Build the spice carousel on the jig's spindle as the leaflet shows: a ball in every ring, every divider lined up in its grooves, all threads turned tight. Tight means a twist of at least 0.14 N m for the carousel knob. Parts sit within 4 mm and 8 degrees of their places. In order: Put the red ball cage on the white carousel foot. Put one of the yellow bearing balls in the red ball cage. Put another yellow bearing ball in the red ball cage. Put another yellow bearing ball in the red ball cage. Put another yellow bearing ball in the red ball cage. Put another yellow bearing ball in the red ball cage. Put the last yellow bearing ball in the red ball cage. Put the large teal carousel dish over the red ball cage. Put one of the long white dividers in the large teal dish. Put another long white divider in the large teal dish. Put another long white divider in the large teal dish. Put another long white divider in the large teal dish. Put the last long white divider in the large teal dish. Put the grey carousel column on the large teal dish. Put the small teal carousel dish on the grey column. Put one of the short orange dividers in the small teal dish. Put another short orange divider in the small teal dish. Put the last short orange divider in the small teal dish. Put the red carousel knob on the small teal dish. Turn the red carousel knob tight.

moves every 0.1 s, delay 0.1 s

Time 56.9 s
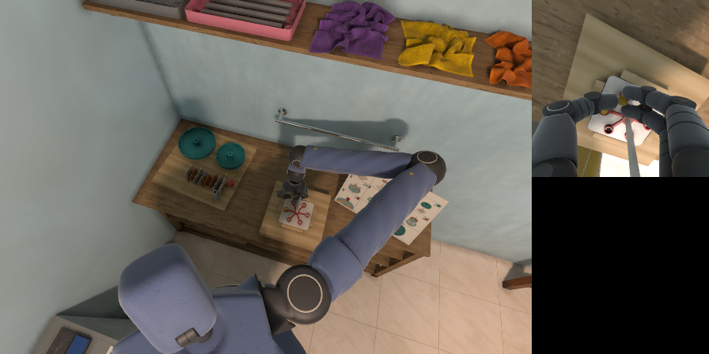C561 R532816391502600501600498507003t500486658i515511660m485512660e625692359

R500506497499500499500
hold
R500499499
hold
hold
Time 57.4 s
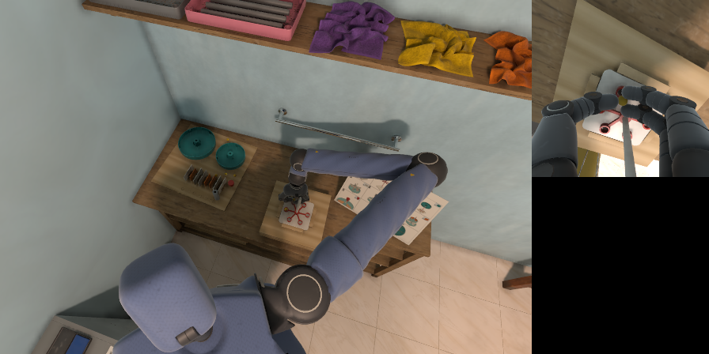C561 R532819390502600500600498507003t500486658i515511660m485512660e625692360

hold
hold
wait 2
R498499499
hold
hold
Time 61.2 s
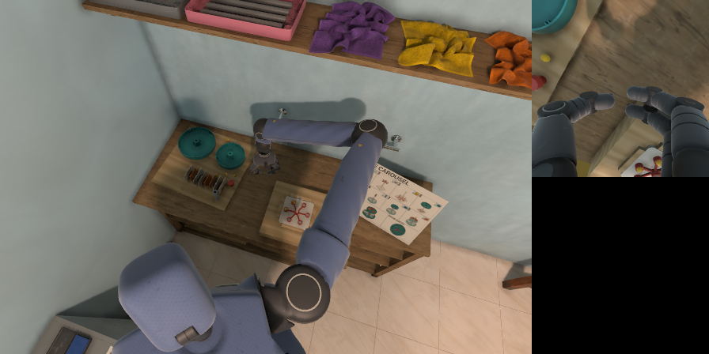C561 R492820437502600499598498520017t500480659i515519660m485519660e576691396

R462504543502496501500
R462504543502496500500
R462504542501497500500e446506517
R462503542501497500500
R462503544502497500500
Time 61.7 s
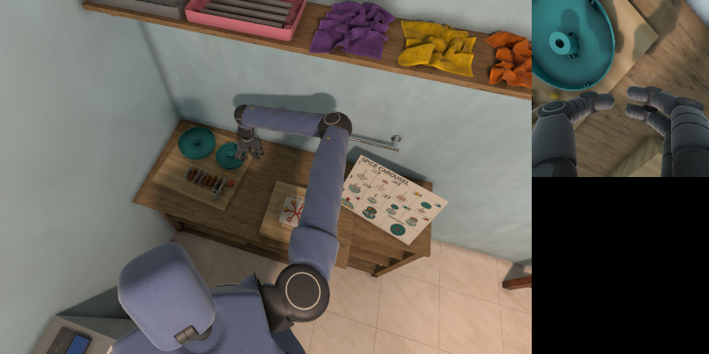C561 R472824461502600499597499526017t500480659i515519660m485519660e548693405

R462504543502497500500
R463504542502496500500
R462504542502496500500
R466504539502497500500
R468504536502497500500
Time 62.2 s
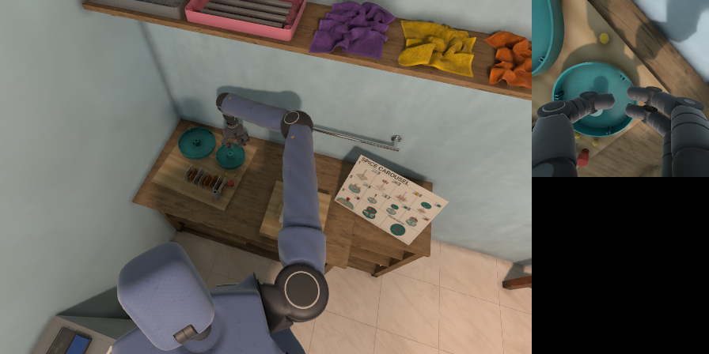C561 R451827485501600499595499532017t500480659i515519660m485519660e513700408

R474506530
R478510524501498499500
R487510516e440525484
R492510506502499500500e468516490
R500505501
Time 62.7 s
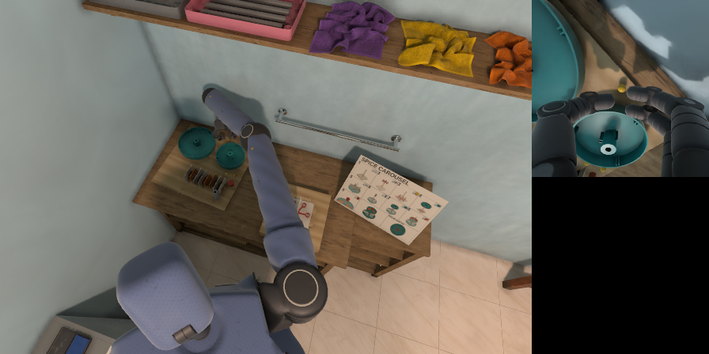C561 R440832498502600499594499535016t500480659i515519660m485519660e484709403

R502503499
R502501498
hold
hold
hold
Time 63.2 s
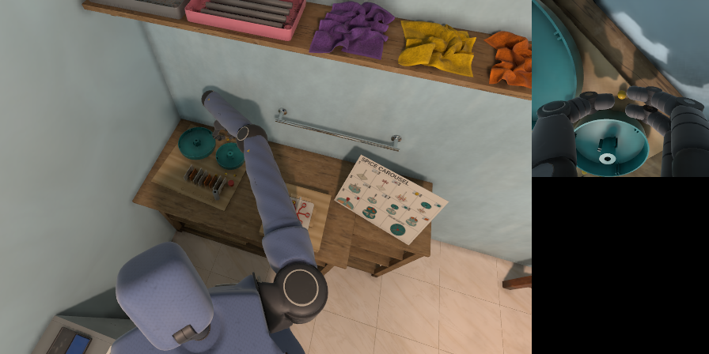C561 R439834499501600500593499536016t500480659i515519660m485519660e484710403

hold
R501500497
R501502496
R501503496500500499500
R501503496
R501504496
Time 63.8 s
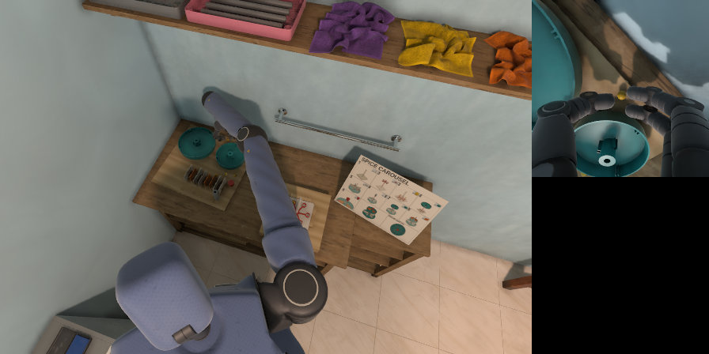C561 R440835499502600500593498536016t500480659i515519660m485519660e483711403

R501504496
R501503496
R500503497
R500503497
R500503497
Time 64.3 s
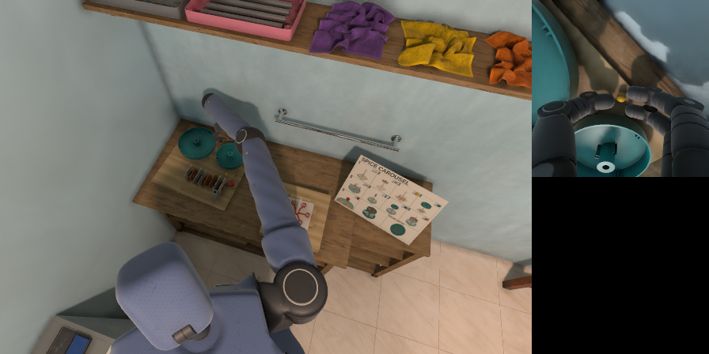C561 R440838499502600500593498536016t500480659i515519660m485519660e481714402

R501503497
R501504496
R502504496
R500497497
R501496496
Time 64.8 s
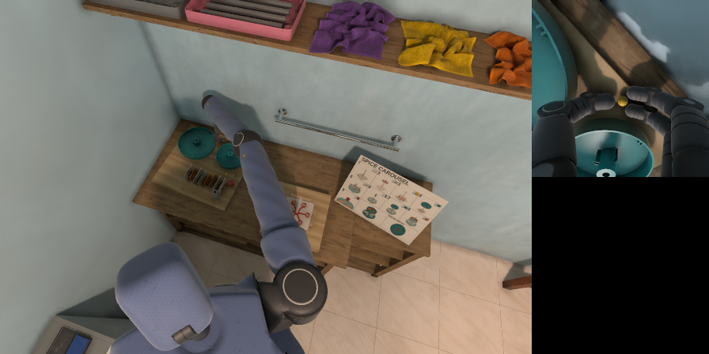C561 R440840499502600500593498536016t500480658i515519660m485519660e479716401

hold
hold
hold
hold
Rt500503500i500497500m500497500
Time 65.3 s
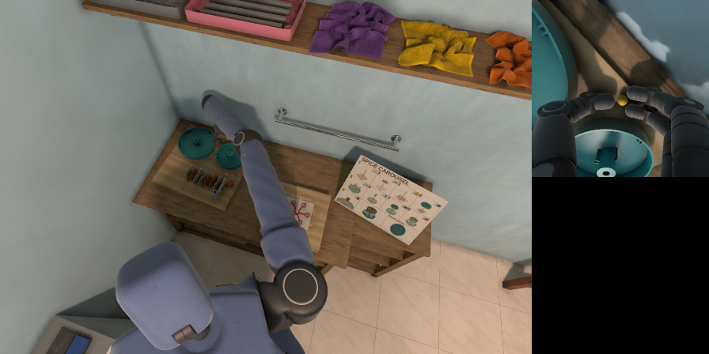C561 R440839499502600500593498536016t500480659i515519660m485519660e480715402

R502499496t500505500i500495500m500495500
Ri500495500m500495500
Rt500504500i500495500m500495500
Rt500504500i500495500m500495500
Ri500495500m500495500
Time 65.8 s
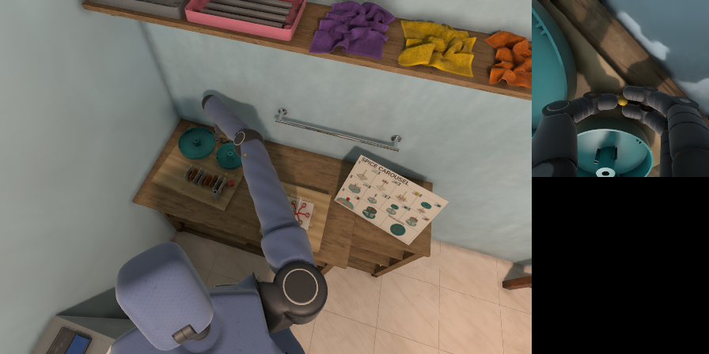C561 R440839499502600500593498536005t500486659i515512660m485513660e481715402

Rt500498500i500495500m500500499
Rt500500499i500499499m500499499
Rt500502498m500499499
Ri500500499m500498500
hold
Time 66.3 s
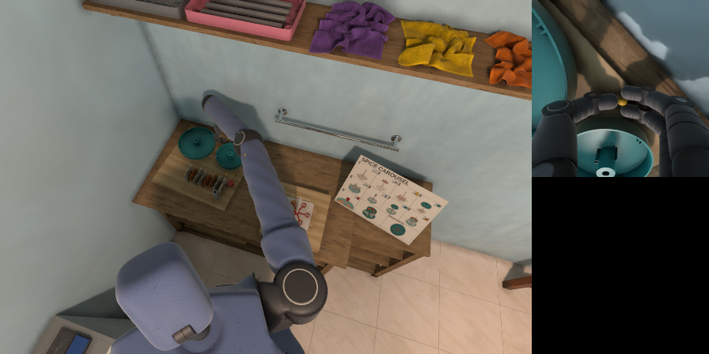C561 R440839499502600500593498536003t500486658i515511660m485512660e481715402

Rm500498499
hold
hold
R502488496
R503479494500501500500
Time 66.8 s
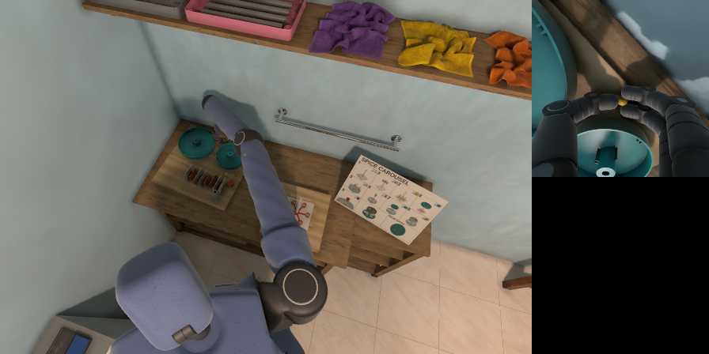C561 R440838498502600500593498536003t500486658i515511660m485511660e482713402

R509476487500503500500
R515479477500504500500
R518481473500505500500
R522485467499506500500
R525490461499507500500
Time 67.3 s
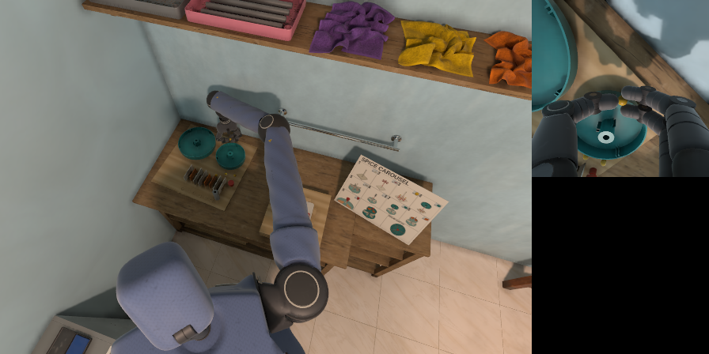C561 R448828487503600501596497528003t500486658i515511660m485511660e510698408

R530492456499508501500
R532493453499509501500
R535493452499510500500
R536493453498511500500
R537493455498511500500
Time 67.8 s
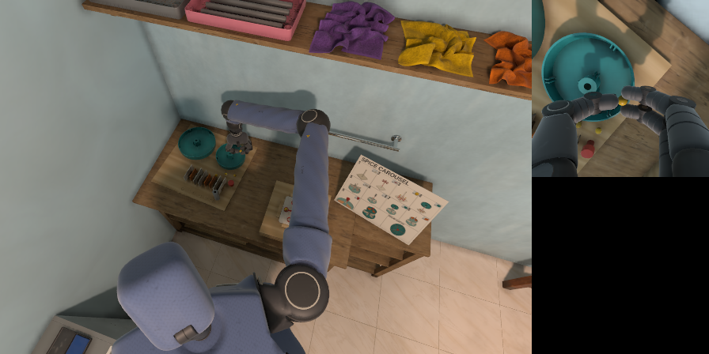C561 R465824463502600502599497511003t500486658i515511660m485511660e545693406

R539494455499511500500
R538494457499511500500
R541494458498512500500
R541495460498512500500
R542496460499513500500
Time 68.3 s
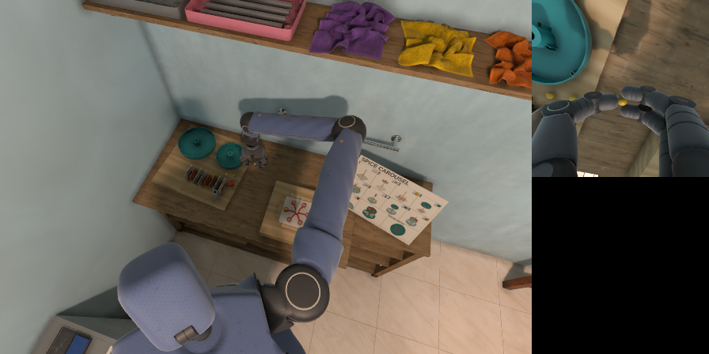C561 R487822440502600501599498490003t500486658i515511660m485511660e575693397

R542495461499513500500e547500478
R543495461499513500500e546499476
R543495462499512500500e546500473
R544495462498512500500e546500471
R544495461499512500500
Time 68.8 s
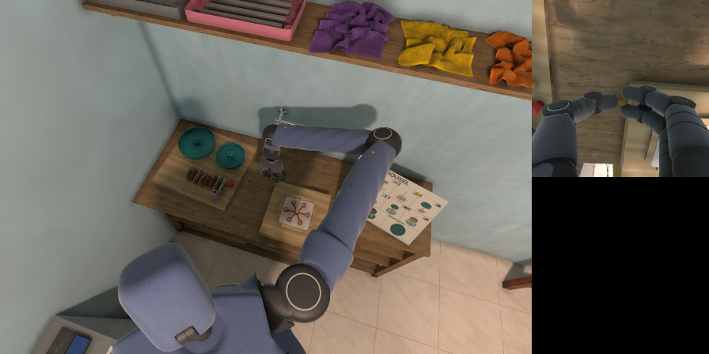C561 R510819420502600500594498467003t500486658i515511660m485511660e600692382

R543494461499512499500
R542493460499511499500
R542492461499510500500
R541492461499509500500e541499458
R540492461499509499500e538499457
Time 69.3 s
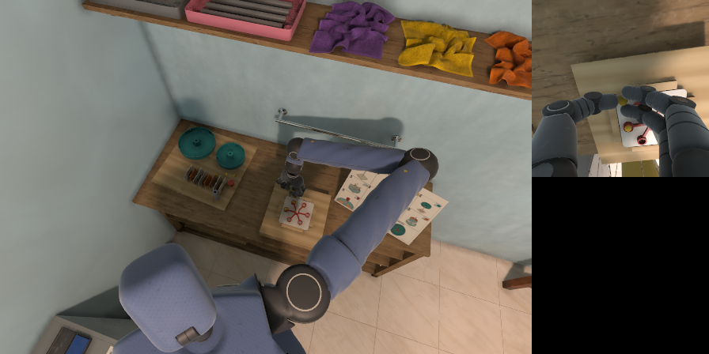C561 R534816398502600500586498449003t500486658i515511660m485511660e624692360

R533495467499507499500e531502462
R527501472499506500500e525504466
R517505482
R507508491
R501507497
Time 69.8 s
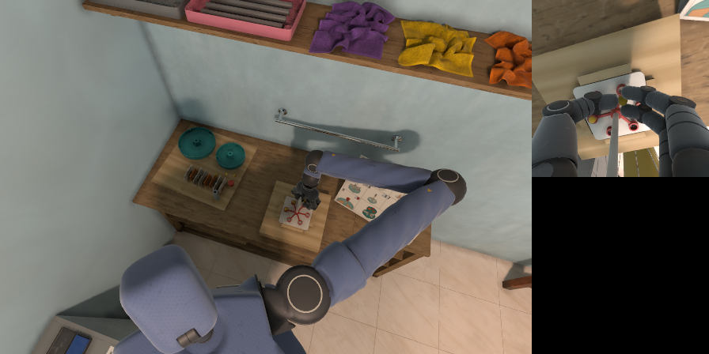C561 R546818386501600499581498441003t500486658i515511660m485511660e635694346

R500503499500501499500
hold
R499498499500500500500
R499498499
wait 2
R498505500
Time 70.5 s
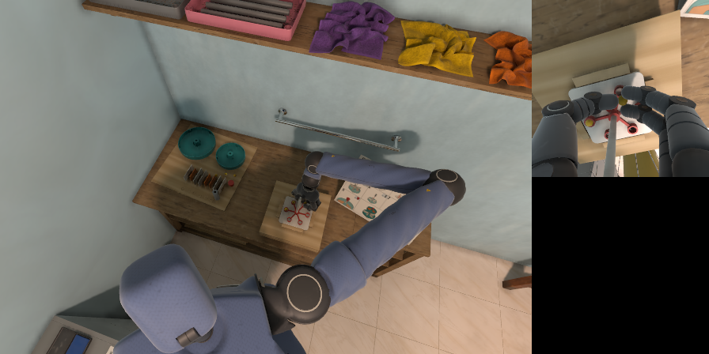C561 R546819386502600499581498441003t500486658i515511660m485511660e635694346

R498511500500499500500
R498512500
R499509499
R500504499
hold
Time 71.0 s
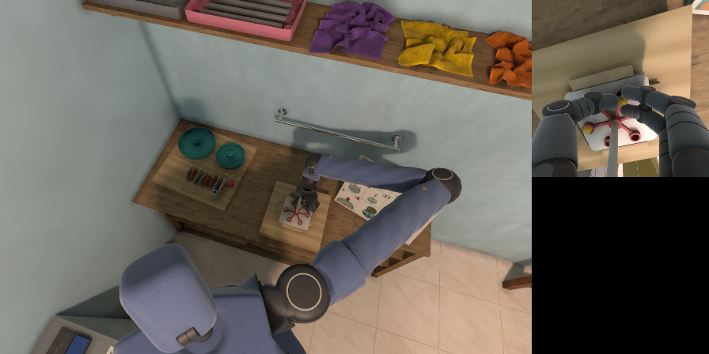C561 R546824387502600498581497442003t500486658i515511660m485511660e634696348

hold
hold
Rt500501500i500501500m500501500
Rt500498500i500504500m500504500
Rt500496500i500506500m500505500
